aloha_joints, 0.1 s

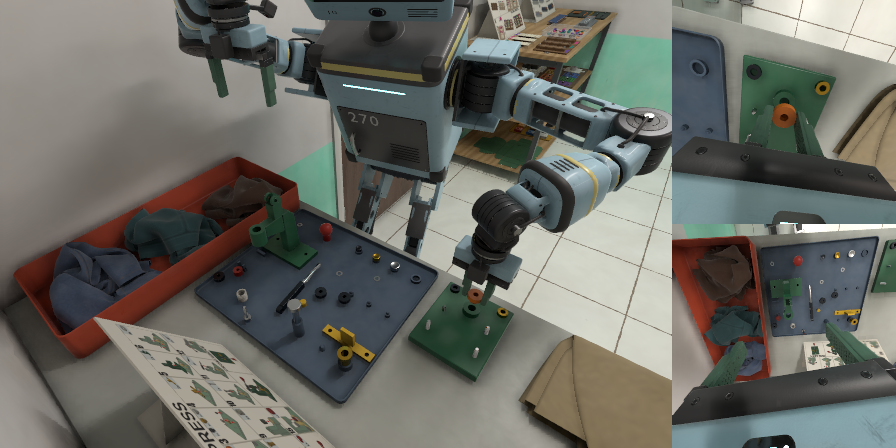R joints 142 24 -77 81 -68 116 -115, 483 -122 442, 0 0 -100, 0 100 0, 110. L joints 114 69 -100 111 85 -79 31, 450 372 83, 0 0 -100, 20 98 0, 30. Torso joints 412. Base. Camera 1013 389 701, -65 -40 -64, -49 87 -5
[1.992, 1.210, -1.752, 1.936, 1.486, -1.373, 0.537, 0.27, 2.475, 0.411, -1.338, 1.416, -1.191, 2.019, -1.999, 1.00, 0.412, 0.000, 0.000, 0.000]

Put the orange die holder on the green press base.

[1.989, 1.210, -1.753, 1.938, 1.486, -1.375, 0.542, 0.00, 2.475, 0.411, -1.338, 1.416, -1.191, 2.019, -1.999, 1.00, 0.412, 0.000, 0.000, 0.000]
